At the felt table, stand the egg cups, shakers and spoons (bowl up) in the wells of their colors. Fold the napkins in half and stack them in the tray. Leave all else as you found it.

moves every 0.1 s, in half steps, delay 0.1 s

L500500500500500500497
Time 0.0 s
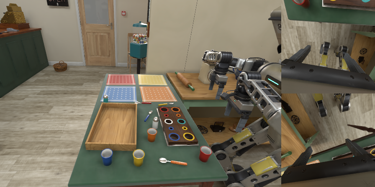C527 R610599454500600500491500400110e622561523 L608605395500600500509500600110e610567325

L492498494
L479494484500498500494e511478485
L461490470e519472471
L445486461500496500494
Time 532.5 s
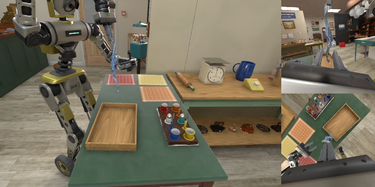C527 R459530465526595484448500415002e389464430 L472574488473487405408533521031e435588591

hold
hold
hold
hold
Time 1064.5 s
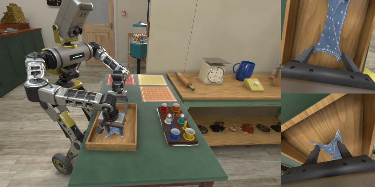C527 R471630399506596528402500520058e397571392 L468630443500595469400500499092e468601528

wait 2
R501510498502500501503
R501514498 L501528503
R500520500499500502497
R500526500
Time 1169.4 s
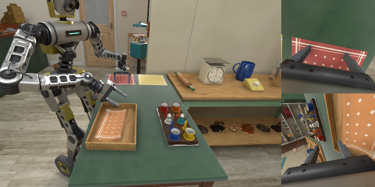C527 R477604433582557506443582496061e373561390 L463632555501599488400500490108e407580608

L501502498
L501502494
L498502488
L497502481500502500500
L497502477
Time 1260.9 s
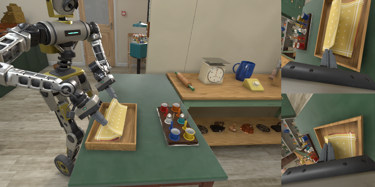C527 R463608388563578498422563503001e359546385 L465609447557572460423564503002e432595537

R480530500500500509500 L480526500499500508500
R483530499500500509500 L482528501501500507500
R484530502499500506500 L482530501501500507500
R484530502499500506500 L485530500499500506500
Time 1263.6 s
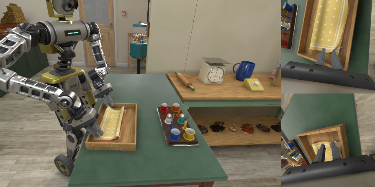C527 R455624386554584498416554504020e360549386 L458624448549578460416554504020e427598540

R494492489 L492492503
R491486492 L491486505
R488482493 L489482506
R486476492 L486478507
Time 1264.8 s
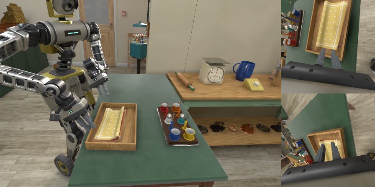C527 R449609381554584498416554504020e351542384 L451609451549578460416554504020e426597538

hold
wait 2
R500500500500500500507 L501500503500500500507
R494494498499500497500 L502492510499500497500
R485486494500500496513 L505484519500498496519
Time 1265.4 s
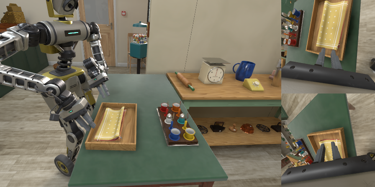C527 R449609381554584498416554504027e351542384 L452609451549578460416554504022e426598538

R476476490499500493500 L504474530500498491500
R472470488500498491514 L507468540499498487513
R469468486500498489500 L506466546499498487500
R467468486500498489514 L508466547501498487514
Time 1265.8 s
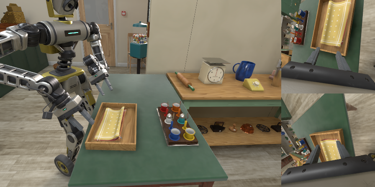C527 R445604379558581498419558503054e344538384 L453604458554574460420560502054e427598542

R469466486500498489500 L509464545502498486500
R469466486500498489513 L509462545500498485514
R469466486498498488500 L508462547499498487500
R467468486498498488514 L508464547499496487514
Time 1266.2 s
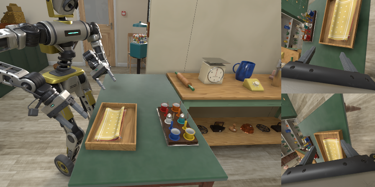C527 R438597376564576499424564502081e335533386 L454596468562568461426568501082e430598548

R467468486500498489500 L508464547499496487500
R469468486500498489510 L509466545501498487510e505500524
R472470488500498491500 L507468540501498487500e487504520
R476476490500498491505 L505472535500498489505e475508517
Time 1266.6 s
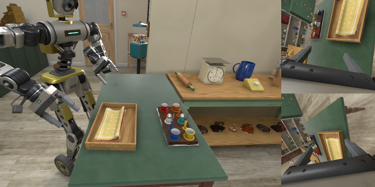C527 R431590373571571499429571501105e326527390 L456588478569562462433574500106e432598554

R483482493501498494500 L504480526500498491500e477508514
R489488495500498496500 L505486518501498494500e483506510
R494492498 L502492510
hold
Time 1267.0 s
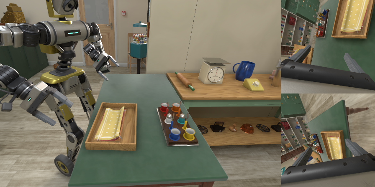C527 R427586372574567500433574499110e322525392 L457583484573557463438579499110e427600557

R500500500
hold
hold
hold
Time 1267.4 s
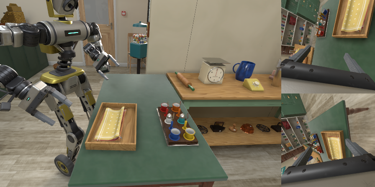C527 R427585372574567500433574499110e321524392 L457583484573557463438579499110e427600558

hold
hold
hold
hold
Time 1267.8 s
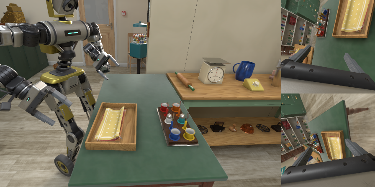C527 R427585372574567500433574499110e321524392 L457583484573557463438579499110e427600557

done
